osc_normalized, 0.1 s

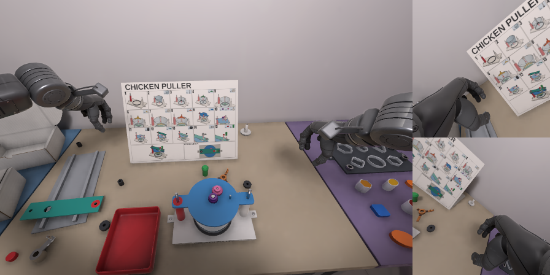R 441 -254 194, 5 1 -100, 98 17 5, 42, tips 15 18 124, 24 75 125, 6 75 126, -10 40 66, -21 39 59. L 524 386 195, 5 1 -100, -98 -17 -5, 30, tips 15 -24 124, 24 -69 125, 6 -69 125, -10 -40 66, -22 -39 59. Base. Camera 84 5 547, 75 6 -66, 8 -100 0

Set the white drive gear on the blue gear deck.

[0.002, -0.001, -0.001, 0.000, 0.000, 0.000, 0.12, 0.000, 0.000, 0.000, 0.000, 0.000, 0.000, 0.000, 0.000, 0.000, 0.000, 0.000, 0.000, 0.000, 0.000, 0.000, 0.002, -0.001, -0.001, 0.000, 0.000, 0.000, 0.37, 0.000, 0.000, 0.000, 0.000, 0.000, 0.000, 0.000, 0.000, 0.000, 0.000, 0.000, 0.000, 0.000, 0.000, 0.000, 0.033, -0.158, 0.043]
